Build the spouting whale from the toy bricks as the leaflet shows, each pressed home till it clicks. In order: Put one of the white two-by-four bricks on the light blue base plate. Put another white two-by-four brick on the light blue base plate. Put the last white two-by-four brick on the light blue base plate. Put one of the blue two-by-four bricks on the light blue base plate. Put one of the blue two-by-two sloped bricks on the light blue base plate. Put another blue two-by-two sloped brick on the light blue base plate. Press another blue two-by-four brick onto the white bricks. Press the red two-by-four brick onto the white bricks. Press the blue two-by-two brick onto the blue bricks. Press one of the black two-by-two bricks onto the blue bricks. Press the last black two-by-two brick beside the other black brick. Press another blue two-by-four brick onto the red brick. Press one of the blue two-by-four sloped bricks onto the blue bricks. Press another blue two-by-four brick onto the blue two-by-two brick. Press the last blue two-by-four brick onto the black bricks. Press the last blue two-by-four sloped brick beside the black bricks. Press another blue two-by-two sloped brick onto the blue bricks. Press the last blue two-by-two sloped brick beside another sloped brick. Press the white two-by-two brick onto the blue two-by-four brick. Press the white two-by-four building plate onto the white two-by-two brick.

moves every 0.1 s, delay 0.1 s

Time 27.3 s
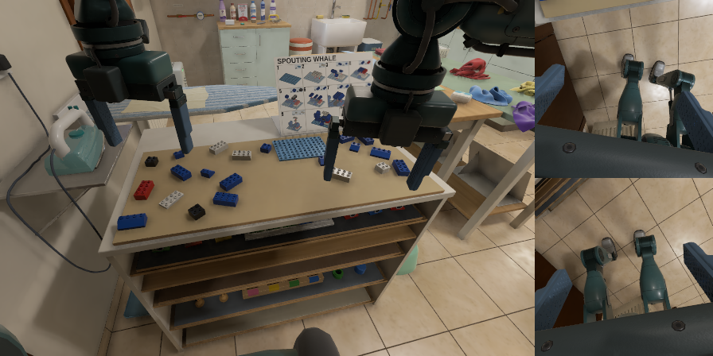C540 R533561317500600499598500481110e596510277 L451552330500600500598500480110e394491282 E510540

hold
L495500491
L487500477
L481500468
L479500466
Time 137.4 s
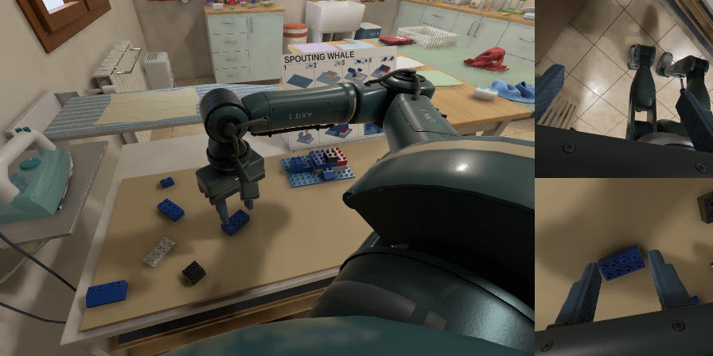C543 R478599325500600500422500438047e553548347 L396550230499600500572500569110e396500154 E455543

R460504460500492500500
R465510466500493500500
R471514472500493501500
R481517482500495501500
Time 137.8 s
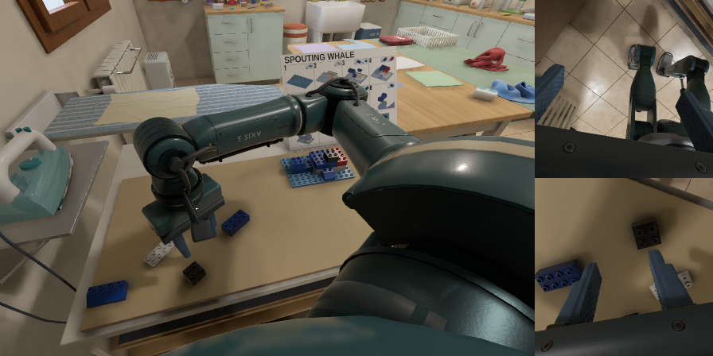C543 R462602310501600500429501429047e528552350 L396551230499600500572500569110e396500154 E455543

R490517491500497500500
R497512497499498500500
hold
hold
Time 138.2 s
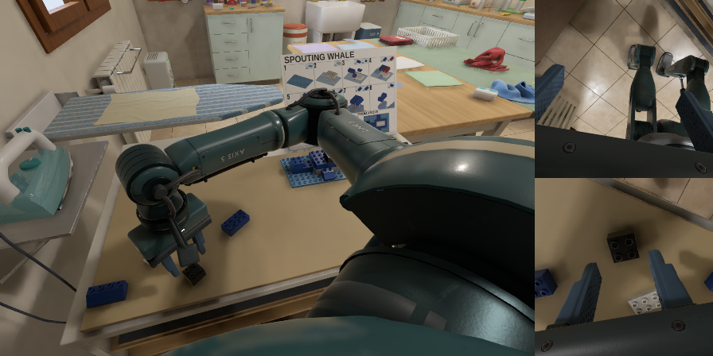C543 R458608306500600500433500426047e520556349 L396551230499600500572500569110e396500154 E455543

hold
R500511500501500500497
R501522500501499500497
R501525499
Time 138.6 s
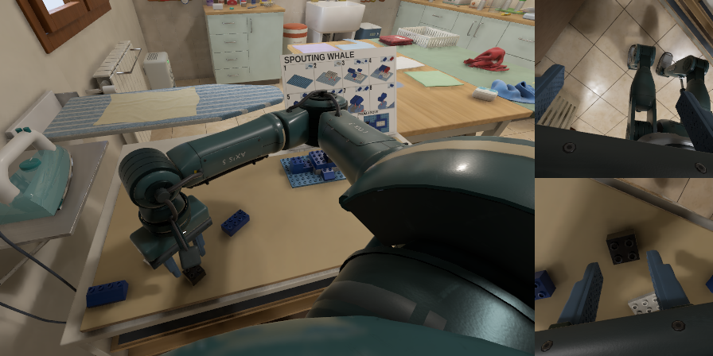C543 R458610306500600500433500426044e521557348 L396551230499600500572500569110e396500154 E455543

R501521500500500500495
R500515500
R500510500
R500505500
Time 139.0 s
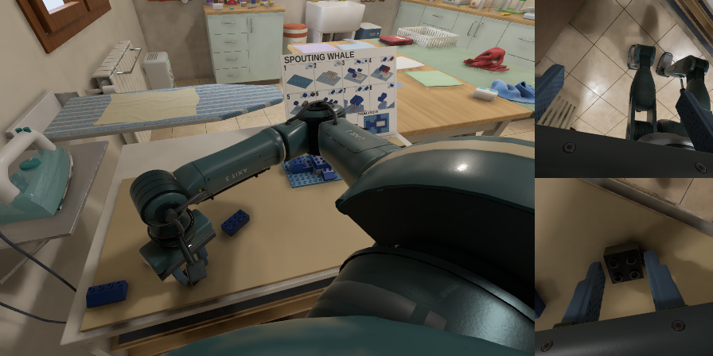C543 R459618306500600500433500426039e521561348 L396551230499600500572500569110e396500154 E455543

hold
hold
R500500500500500500480
hold
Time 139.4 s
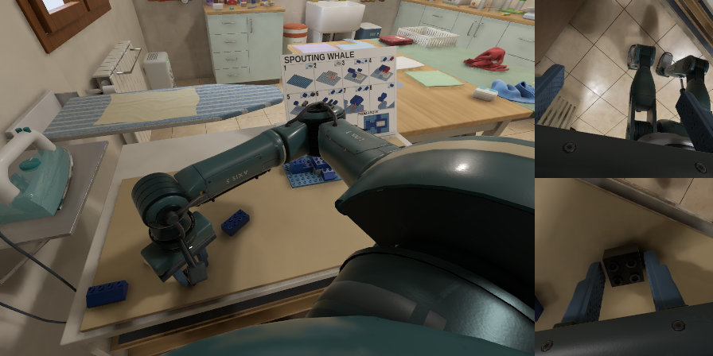C543 R459619306500600500433500426038e521561347 L396551230499600500572500569110e396500154 E455543

hold
hold
R500498500
R500490500
R501479501e501486504
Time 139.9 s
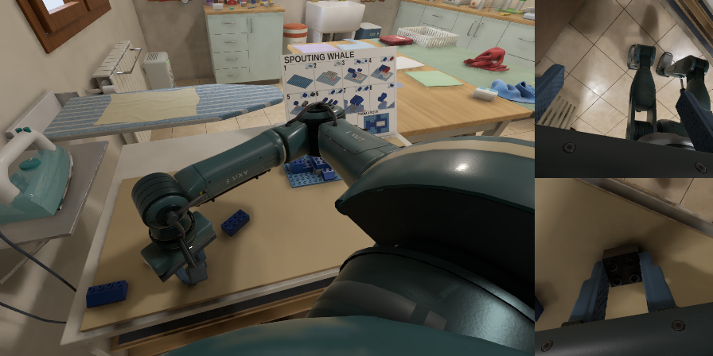C543 R459619306500600500433500426030e521561347 L396551230499600500572500569110e396500154 E455543

R505469506500503501500
R512464513500505500500
R522468524499507500500
R530475533499507500500
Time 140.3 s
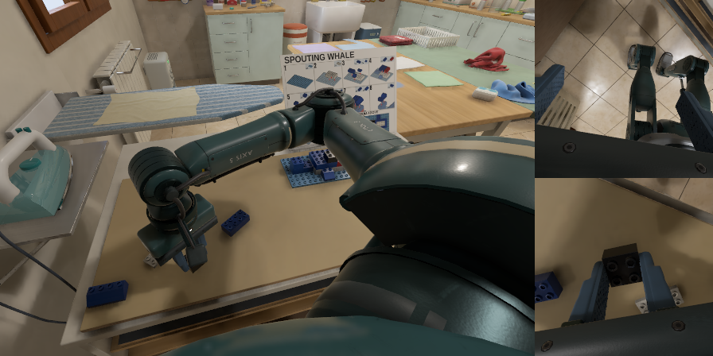C543 R461607309499600501430500428030e525555349 L396551230499600500572500569110e396500154 E455543

R535483539500508500500
R537487540500508499500
R537492541500508499500
R537495541500508500500
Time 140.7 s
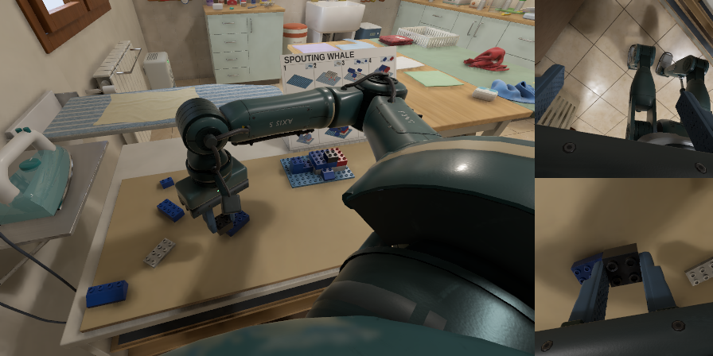C543 R475599324499600500423500437030e546549349 L396551230499600500572500569110e396500154 E455543

R537497542500508500500
R537498542500508500500
R538499542500508500500
R538499541501508500500
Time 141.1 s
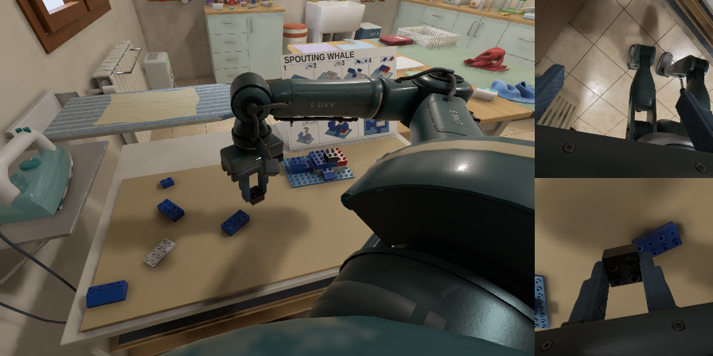C543 R491597341499600500416499446030e566546342 L396551230499600500572500569110e396500154 E455543

R537500542501508500500
R537500542500508499500
R537500542500508499500
R537500541501508500500
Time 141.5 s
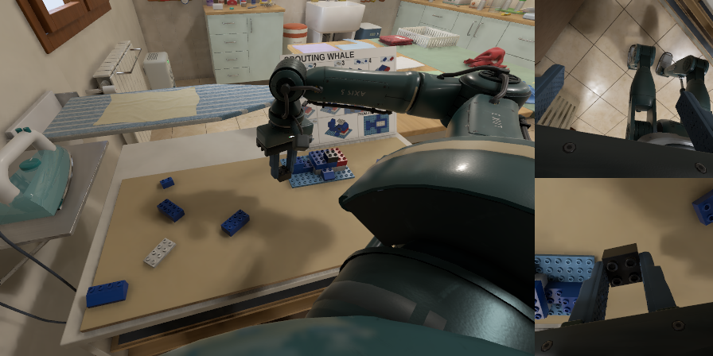C543 R507597358500600500410500456030e578543335 L396551230499600500572500569110e396500154 E455543

R538500542501508500500
R538500542500508500500
R538500542500508500500
R537500540501508500500
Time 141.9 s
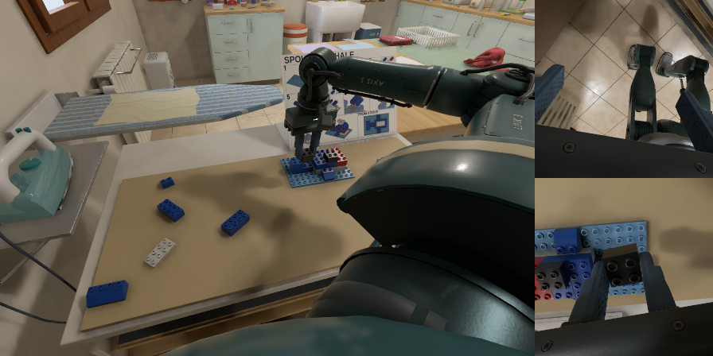C543 R523597376500600500406500467030e583542331 L396551230499600500572500569110e396500154 E455543

R533501536501507500500
R527503531500506500500
R519507523500504499500
R512509515501503499500
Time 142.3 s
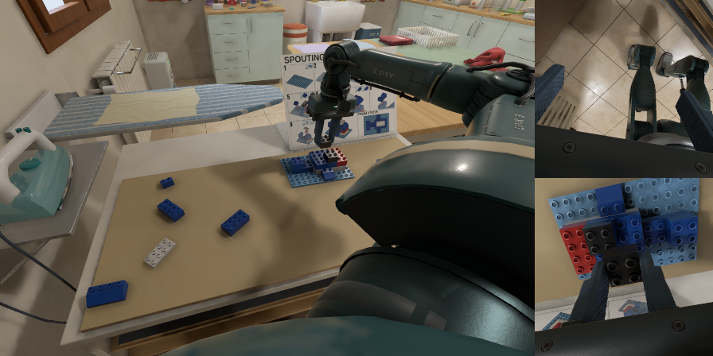C543 R537598391499600500403499477030e583542331 L396551230499600500572500569110e396500154 E455543

R506506507
R502502502
hold
hold
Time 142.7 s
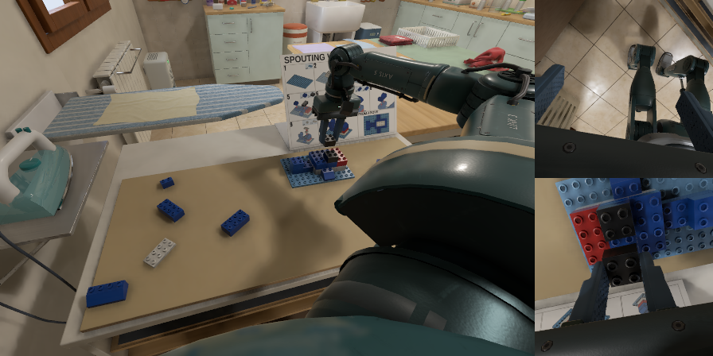C543 R541600395500600500402500479030e582542332 L396551230499600500572500569110e396500154 E455543

hold
hold
R499500500
hold
R499500500
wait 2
R499507500
R500514500
R500516499
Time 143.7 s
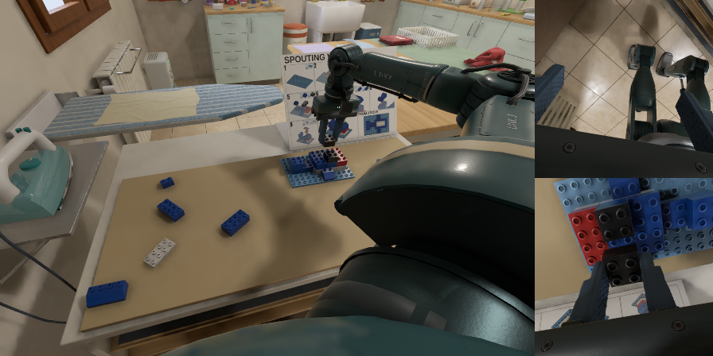C543 R540601395500600500402500479030e582543332 L396551230499600500572500569110e396500154 E455543

R501512498500501500500
R500508498
R500507499
R500509500
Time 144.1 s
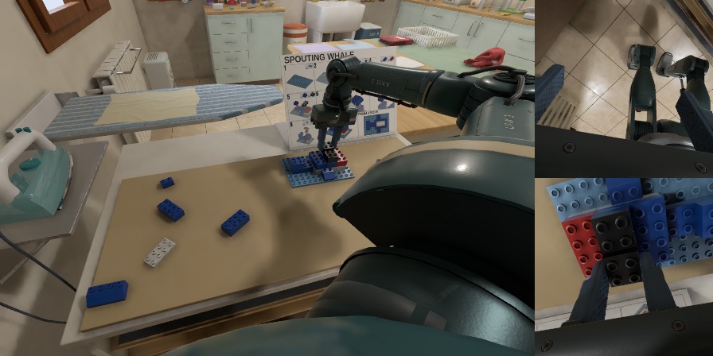C543 R540607394500600500402500480030e582543332 L396551230499600500572500569110e396500154 E455543

R500512500
R500513500
hold
hold
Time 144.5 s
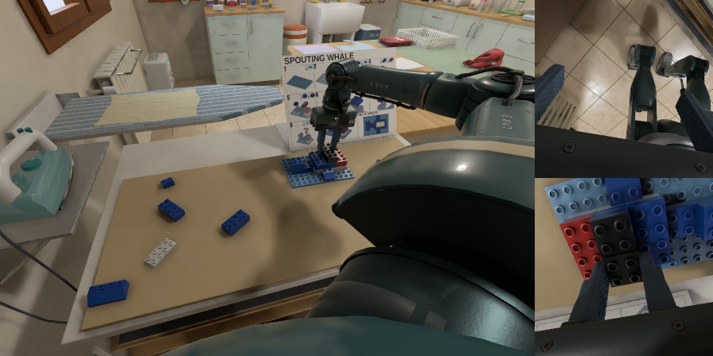C543 R540607395500600501402501481030e582543333 L396551230499600500572500569110e396500155 E455543

hold
R501507500
R501502500
R502501500499499500500
hold
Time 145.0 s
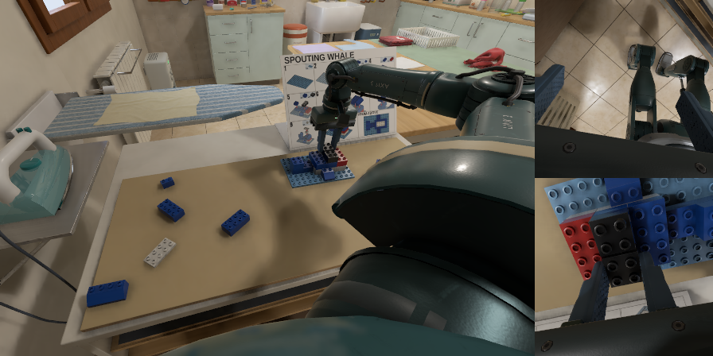C543 R540607394500600500402500480030e582543332 L396551230500600500572500569110e396500154 E455543

R501502500500499500500
hold
hold
R500506500
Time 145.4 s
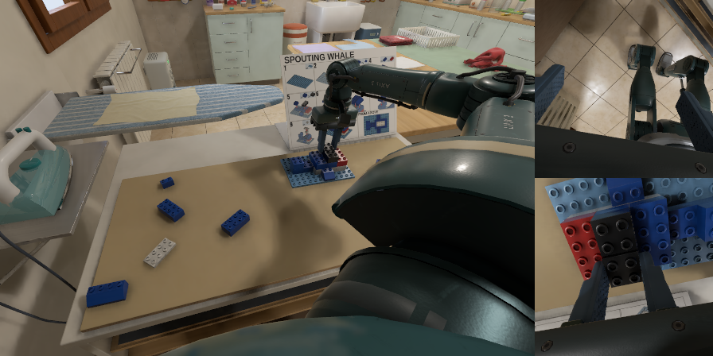C543 R541607394500600500402500479030e582543332 L396551230499600500572500569110e396500154 E455543

R500509500
R500511500
R500511500
R500511500
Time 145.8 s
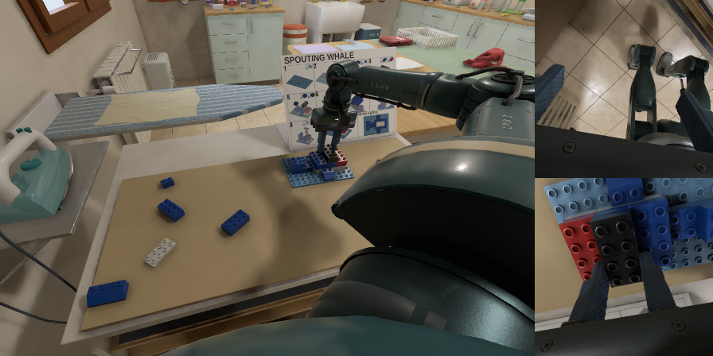C543 R541608395500600500402500479030e582543332 L396551230499600500572500569110e396500155 E455543

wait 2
R500505500
R500501500499500500511
R500500500
hold
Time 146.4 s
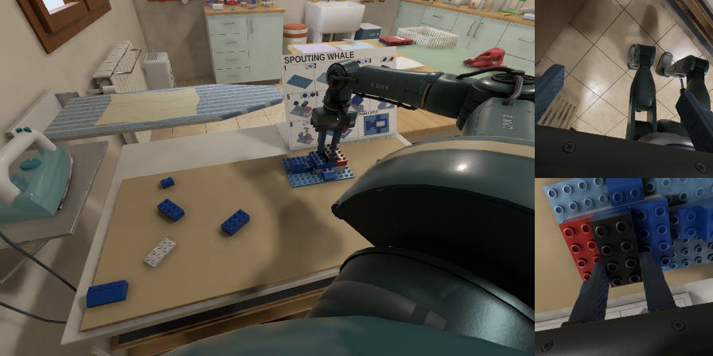C543 R541608394500600500402500479032e582543332 L396551230499600500572500569110e396500154 E455543

hold
R500498500
R500489500
R503480499500498500500
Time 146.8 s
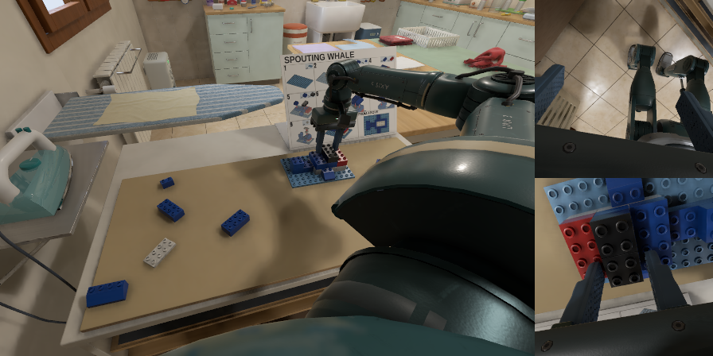C543 R541608394500600500402500479041e582543332 L396551230499600500572500569110e396500154 E455543

R513479494501492500500
R525484488501486500538
R535491483500483500500
R539496480500481500500
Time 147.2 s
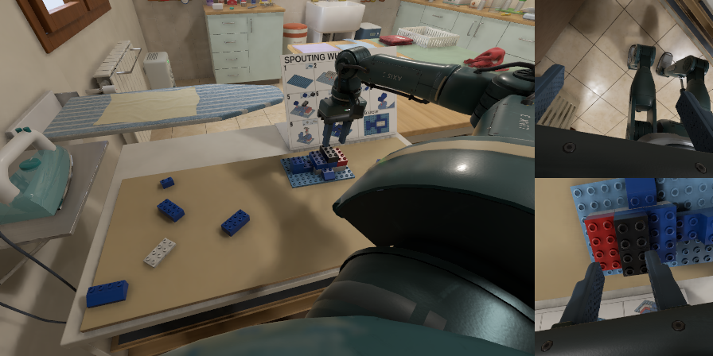C543 R546600392500600501405500469045e586540328 L396551230499600500572500569110e396500154 E455543

R541499479500480500500
R541500479500480500500e521489471
R541501479500481500500
R541501479500480500500
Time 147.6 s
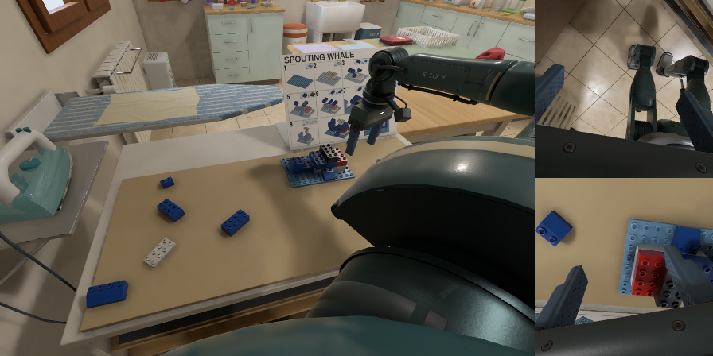C543 R562599383500600500417500444079e596534316 L396551230499600500572500569110e396500154 E455543

R542501479500480499500
R541501480500480500500
R541501479499481500500e511494473
R541500479500481500500e510497474
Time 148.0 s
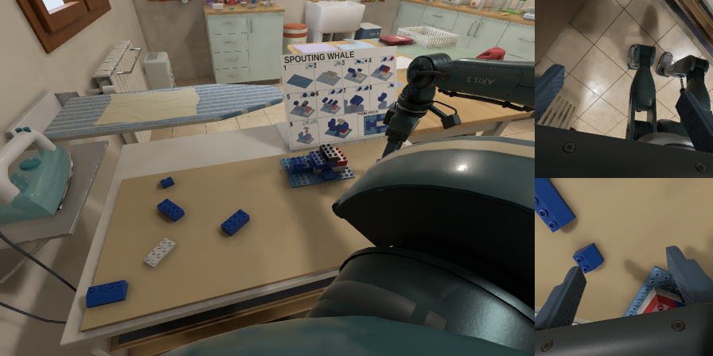C543 R580599374500600500437500422079e602530303 L396550230499600500572500569110e396500154 E455543

R541501479500480499500e509498473
R541502480500480500500e508500474
R541504480500480500500
R540507480500480500500
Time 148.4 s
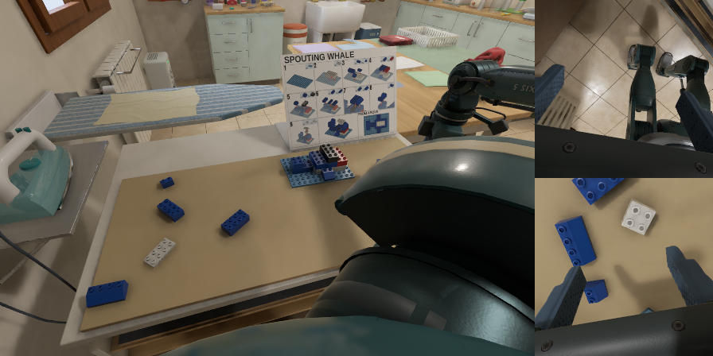C543 R597600365500600500461500408079e606529292 L396551230499600500572500569110e396500154 E455543

R534513482500482499500
R526516486500485499500
R517517492500488500500
R508515497500491500500
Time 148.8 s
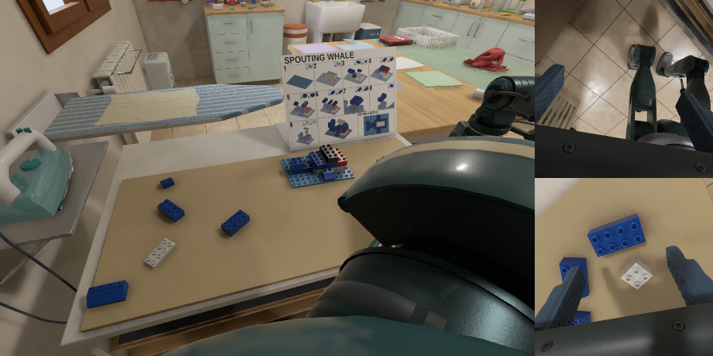C543 R611605357500600500486500401079e607530285 L396551230499600500572500569110e396500154 E455543

R502510499
hold
R500500500
hold
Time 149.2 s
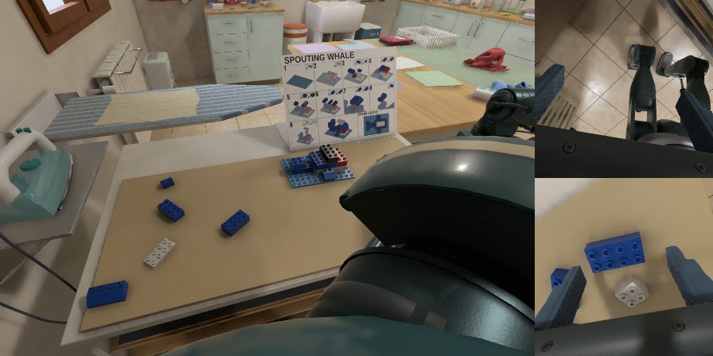C543 R613609356500600500494500400079e607532285 L396551230499600500572500569110e396500154 E455543

R500501501500500500497
R498508505500499500497
R497515509e499510511
R497514508
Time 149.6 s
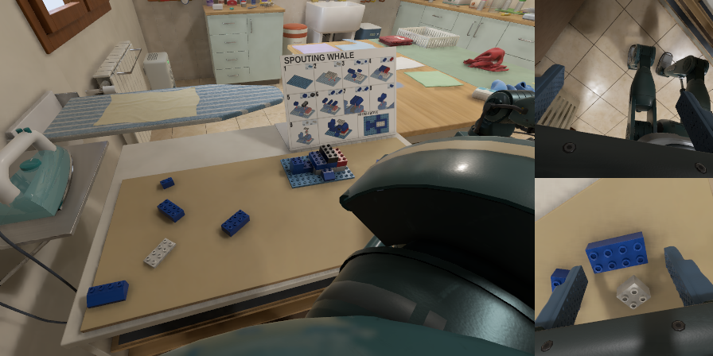C543 R612611358500600500495500400076e607532286 L396551230499600500572500569110e396500154 E455543

R499510503
R500509500
R500511499500500500495
R500510500
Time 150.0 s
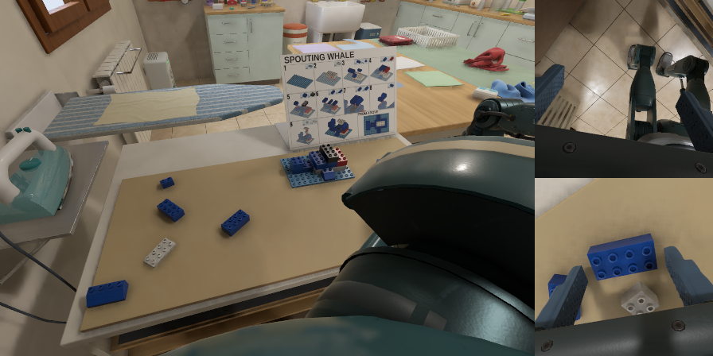C543 R612615359500600500495500400072e607534289 L396551230499600500572500569110e396500154 E455543

R500509500
hold
R500502500
hold
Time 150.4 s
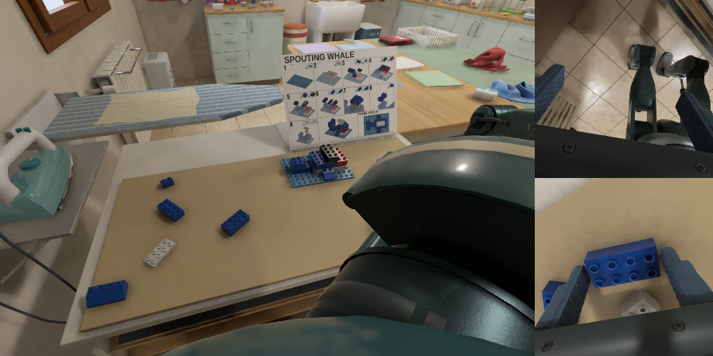C543 R612618359500600500495500400071e607535289 L396551230499600500572500569110e396500154 E455543

R500500500500500500480
hold
hold
hold
R500495500
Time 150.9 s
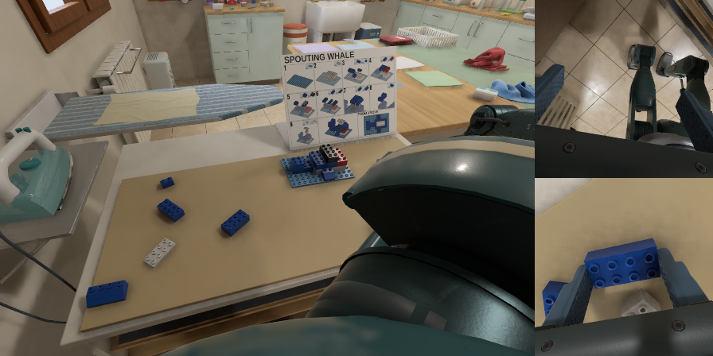C543 R612618359500600500495500400062e607535289 L396551230499600500572500569110e396500154 E455543

R501485500
R498474501500499500500
R491465504500498500500e500491496
R480464510500496500500e499493501
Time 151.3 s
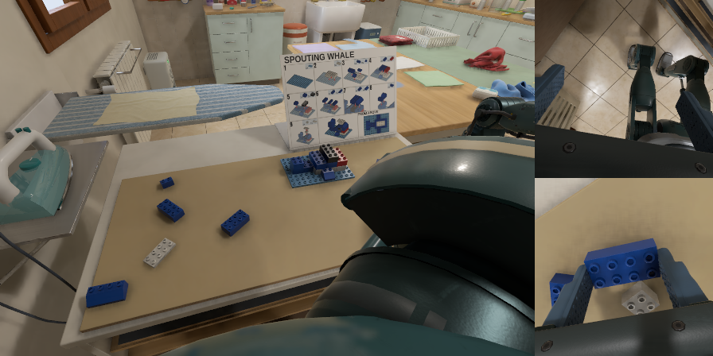C543 R612613359500600500496500400062e607533288 L396551230499600500572500569110e396500154 E455543

R468469516500495500500e497495510
R459478521500495500500e495497518
R454486524500495500500e493500525
R452492525500495500500e491504530
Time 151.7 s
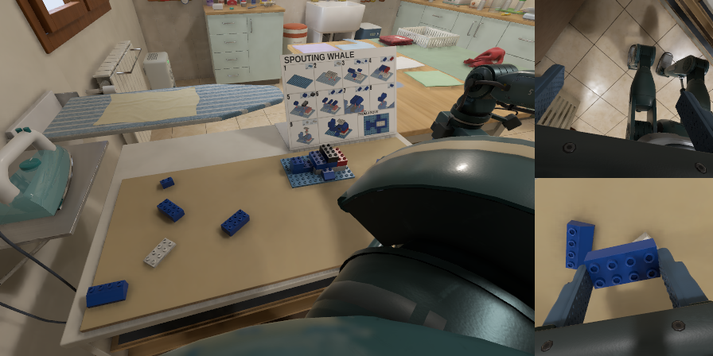C543 R600600365500600500502500400062e606531291 L396551230499600500572500569110e396500154 E455543

R452496525500495500500
R451498525500495500500
R451498525500495500500
R451499525500495501500
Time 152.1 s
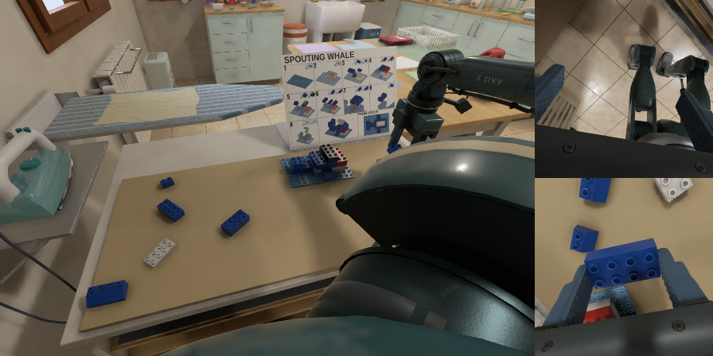C543 R580598376500600500509500400062e601533305 L396551230499600500572500569110e396500154 E455543

R452500525500495501500
R455500524501495500500
R460501520501495500500
R469504516501496500500
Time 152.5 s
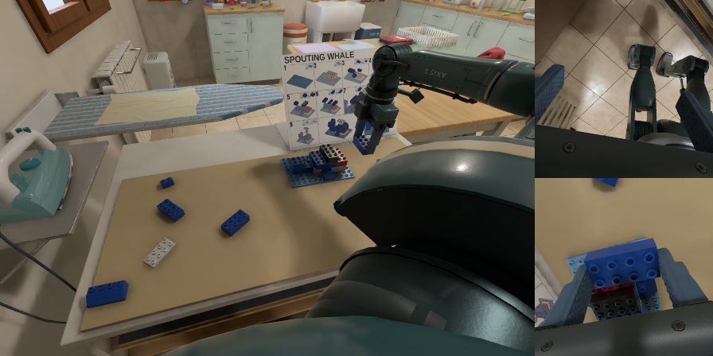C543 R560598387500600500516500401062e593537319 L396551230499600500572500569110e396500154 E455543

R479508511
R488508506500499500500
R495504502
hold
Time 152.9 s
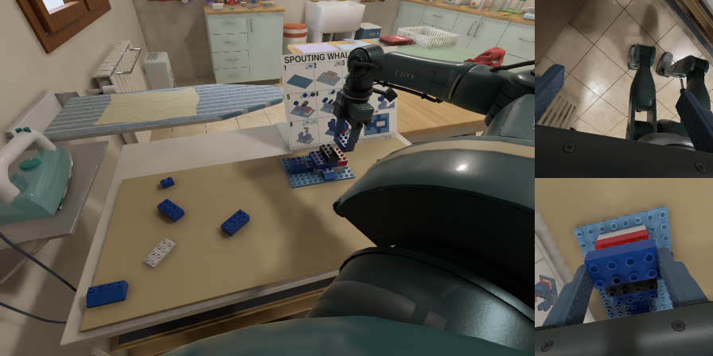C543 R550600392500600500520500402062e587540326 L396551230499600500572500569110e396500154 E455543

R500500500
hold
R499504500
R498511500
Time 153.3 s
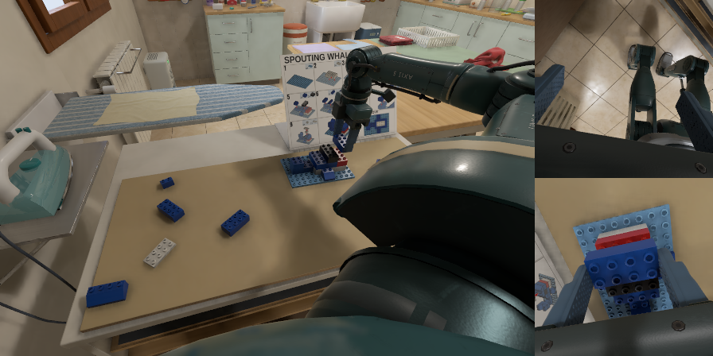C543 R550601392500600500520500402062e587540327 L396551230499600500572500569110e396500154 E455543

R497514499
R497513499
R497510499
R499507500
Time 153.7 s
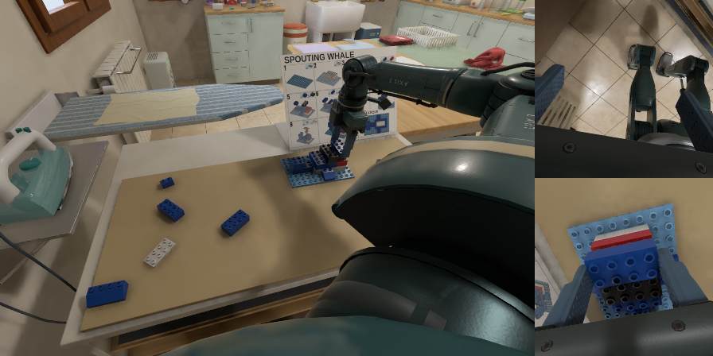C543 R549606392500600500520500402062e587540327 L396551230499600500572500569110e396500154 E455543

R499505500
hold
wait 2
R500506500
R500510500
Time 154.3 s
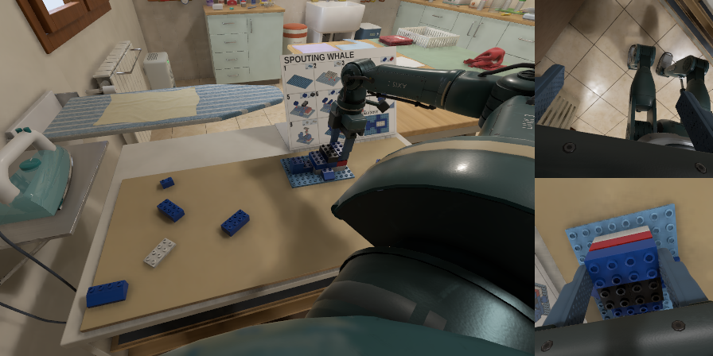C543 R549607392500600500520500402062e586541328 L396551230499600500572500569110e396500154 E455543

R500515500
R500520500
R500519500
hold
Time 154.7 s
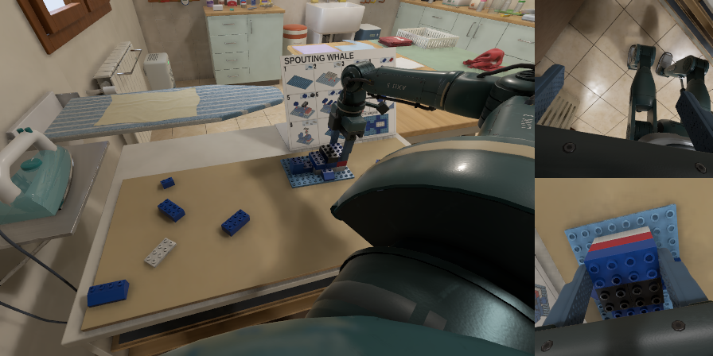C543 R549608392499600501520501402062e586541329 L396551230499600500572500569110e396500155 E455543

hold
R500509500
R500502500499500500511
R500500500
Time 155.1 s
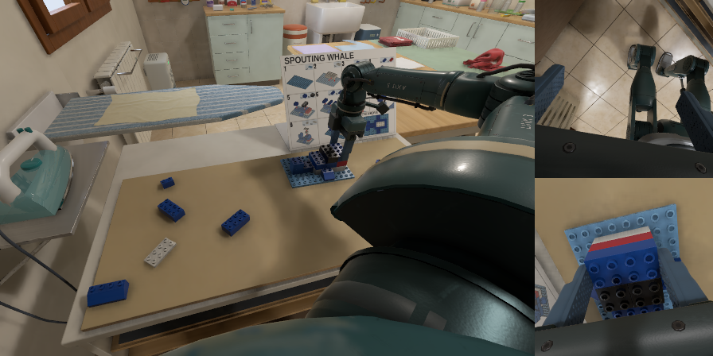C543 R549608392499600500520501402063e586541328 L396551230500600500572500569110e396500155 E455543

hold
hold
R500497500
R500490500
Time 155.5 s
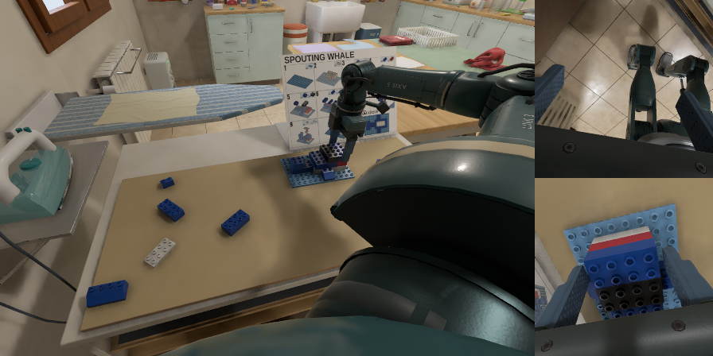C543 R549608392499600500520500402073e586541328 L396551230499600500572500569110e396500154 E455543

R502482500500499499500
R511480497500493499500
R522484495500487500506
R533490493500484500500e516494483
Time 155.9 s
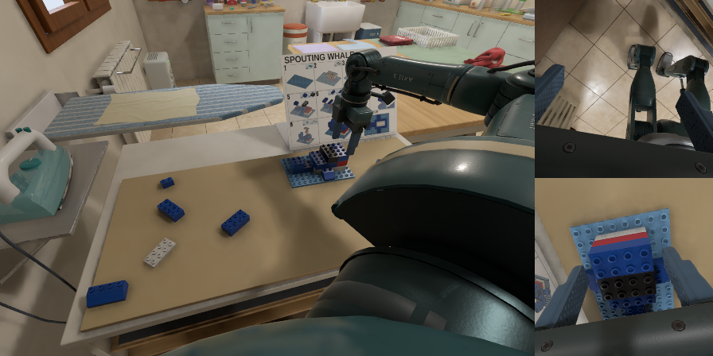C543 R552601391500600500527500404073e588540326 L396551230499600500572500569110e396500154 E455543

R538496492500482500500e516495481
R539499491500482500500
R540500491500482500500
R541500492500482500500
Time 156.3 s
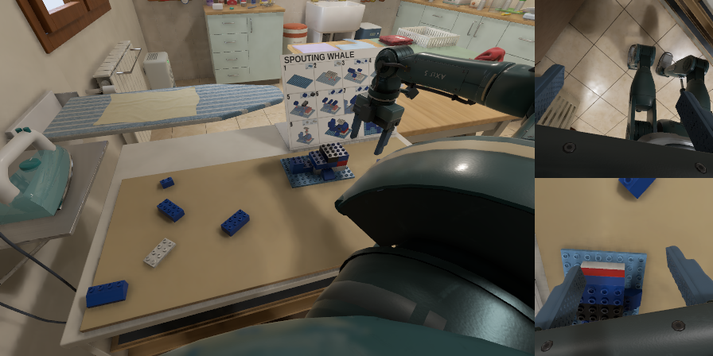C543 R567599387500600500550500414079e594537319 L396551230499600500572500569110e396500154 E455543

R540500492500481500500
R540501491500481499500
R540502491500482499500
R540502492500482500500
